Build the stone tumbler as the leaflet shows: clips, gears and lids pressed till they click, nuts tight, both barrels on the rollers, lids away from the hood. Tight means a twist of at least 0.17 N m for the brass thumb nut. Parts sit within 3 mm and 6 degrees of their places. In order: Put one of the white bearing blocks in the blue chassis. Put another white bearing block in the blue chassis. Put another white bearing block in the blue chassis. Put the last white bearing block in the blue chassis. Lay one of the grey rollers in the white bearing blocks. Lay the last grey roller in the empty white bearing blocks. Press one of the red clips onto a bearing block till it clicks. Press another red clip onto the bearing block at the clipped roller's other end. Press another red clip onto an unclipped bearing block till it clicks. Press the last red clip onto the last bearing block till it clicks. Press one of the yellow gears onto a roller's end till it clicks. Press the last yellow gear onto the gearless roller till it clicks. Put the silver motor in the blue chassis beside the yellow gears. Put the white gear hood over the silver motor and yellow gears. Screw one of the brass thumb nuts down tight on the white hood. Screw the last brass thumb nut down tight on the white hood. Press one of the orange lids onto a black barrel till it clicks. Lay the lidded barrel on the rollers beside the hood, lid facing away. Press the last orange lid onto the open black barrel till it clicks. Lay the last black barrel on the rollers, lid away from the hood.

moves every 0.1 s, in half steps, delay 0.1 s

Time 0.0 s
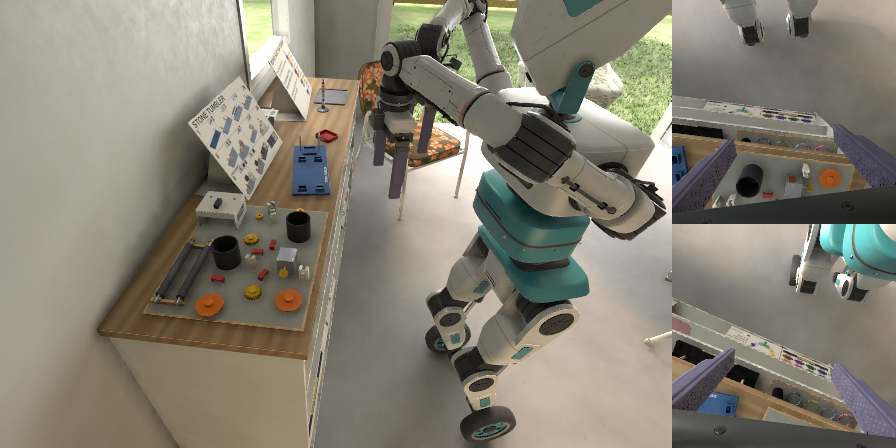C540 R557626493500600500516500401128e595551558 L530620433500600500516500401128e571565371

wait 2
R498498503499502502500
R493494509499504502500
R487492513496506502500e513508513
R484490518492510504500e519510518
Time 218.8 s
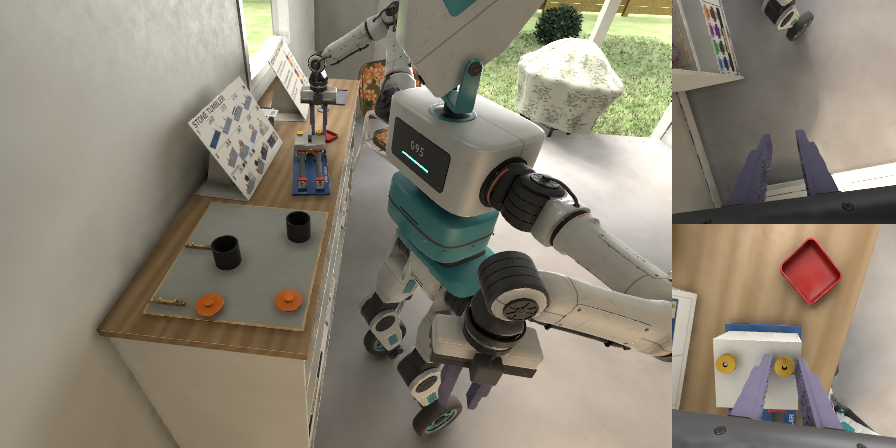C540 R486667585500600500599500516031e549564566 L548647318500600500599500483032e620602318

R500502500500390500500
R500500500500390500500
R498500499500390500500e516530512
R500500500500392500500
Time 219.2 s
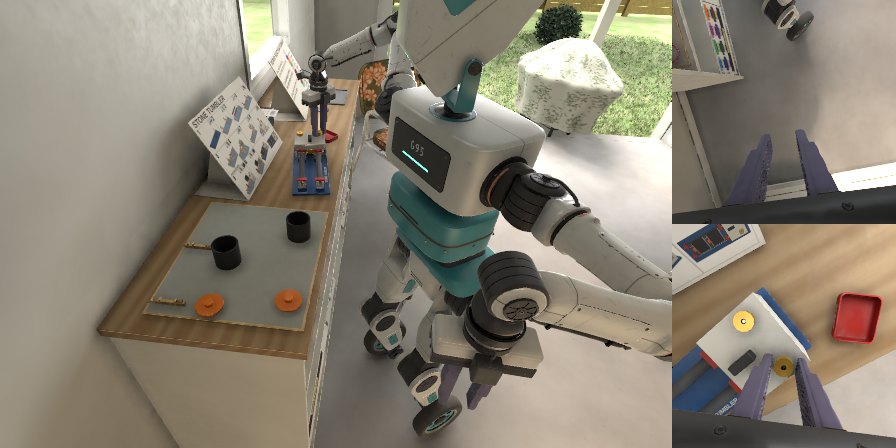C540 R486667585500600500554500584031e553570569 L548647318500600500599500483032e620602318

R500500500500392500500
R500500500500390500500
R500500500500390500500e513528510
R500500500500390500500
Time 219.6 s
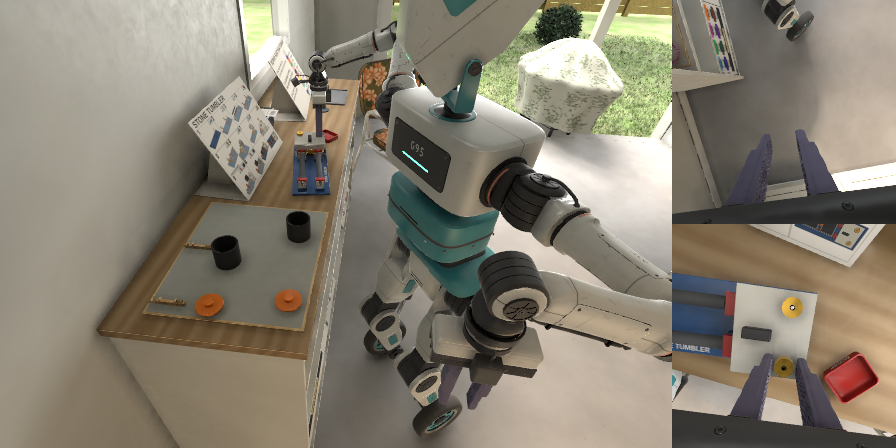C540 R486667585500600500474500597031e556576571 L548647318500600500599500483032e620602318

R500500500498390499500
R500500500498390499500
R500500500500390500500e508524506
R500500500500392500500
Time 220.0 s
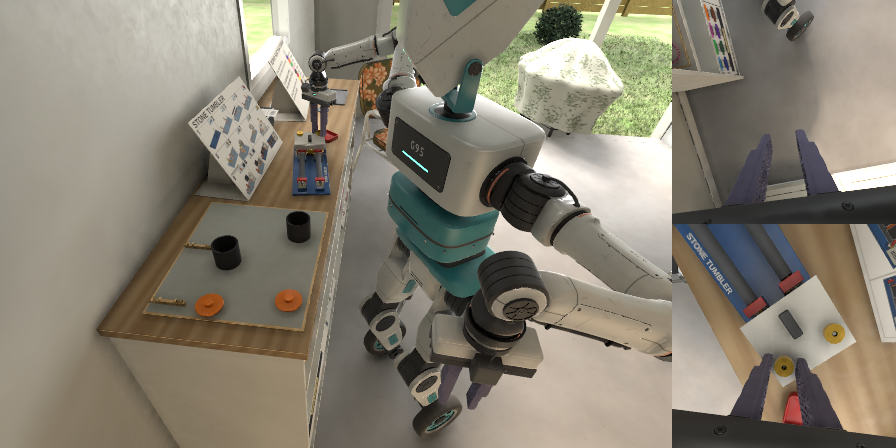C540 R486667585500600500411500545031e557581572 L548647318500600500599500483032e620602318

R500500500500392500500
R500500500500390500500
R500500500500390500500e506520505
R500500500500390500500
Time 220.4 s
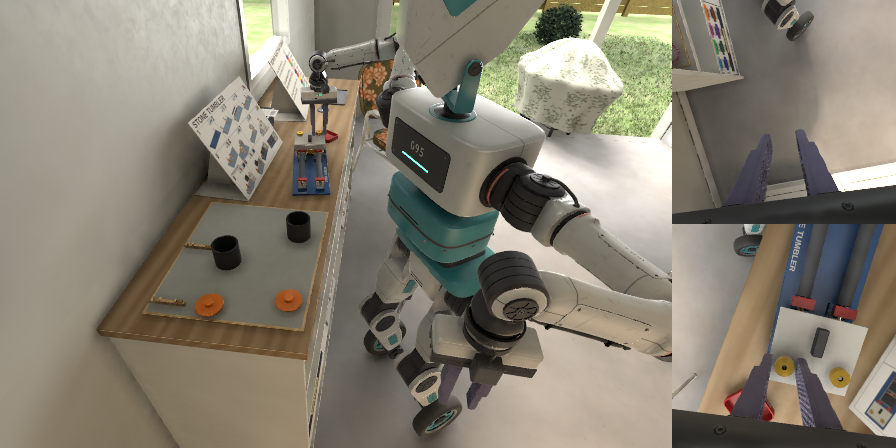C540 R486667585500600500406500465031e559584573 L548647318500600500599500483032e620602318

R500500500500390500500
R500500500500398500469e503514502
R500500500500436500500
hold
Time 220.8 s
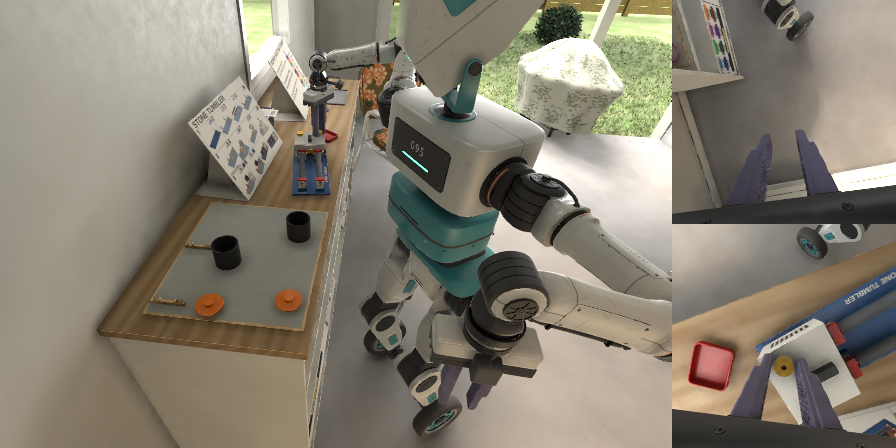C540 R486667585500600499450499413031e559587574 L548647318500600500599500483032e620602318

R500500500501496498500
hold
hold
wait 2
R500500500500546500500
